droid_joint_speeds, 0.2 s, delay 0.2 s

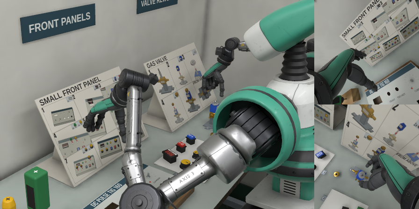R joints 113 77 -109 93 -79 67 -169, 489 -383 136, -36 17 -92, 93 13 -34, 33, tips 15 14 125, 15 79 126, 7 44 74, -10 41 65, -22 40 59. L joints 39 51 -12 129 48 -101 37, 469 249 210, 0 0 -100, -100 0 0, 96, tips 15 12 123, 21 -106 124, 4 -106 125, -13 -107 122, -28 -104 102. Torso joints 236. Base. Camera -283 1006 779, 56 -72 -41, -78 -62 4

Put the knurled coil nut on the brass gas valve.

[-0.12, 0.45, -0.04, 1.17, -0.96, -0.45, 0.83, 0.65, 0.000, 0.000, 0.000, 0.000, 0.000, 0.000, 0.000, 0.000, 0.000, 0.000, 0.000, 0.000, 0.000, 0.000, 0.000, 0.02, -0.01, -0.02, -0.02, -0.01, 0.00, 0.00, 0.00, 0.000, 0.000, 0.000, 0.000, 0.000, 0.000, 0.000, 0.000, 0.000, 0.000, 0.000, 0.000, 0.000, 0.000, 0.000, 0.000, 0.000, 0.000, 0.00]
